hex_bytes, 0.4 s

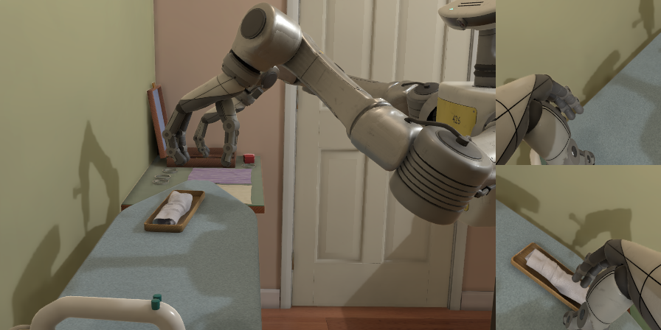R -76 312 1552, 0 100 0, -100 0 4, 45, tips 14 20 134, 25 81 136, 6 81 135, -12 82 131. L -71 210 1006, 0 100 0, 98 0 -21, 58, tips 12 -14 134, 25 -88 135, 7 -88 135, -11 -88 131. Base. Camera 1367, 0 22 98, 100 -1 0

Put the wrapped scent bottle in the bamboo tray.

done
